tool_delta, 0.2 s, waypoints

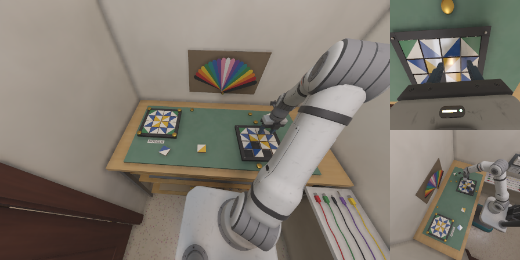R 416 605 466, 0 100 1, 100 0 1, 58. Base. Camera 672, 0 78 62, 100 0 0

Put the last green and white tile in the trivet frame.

R542528494500500487500 B500500500
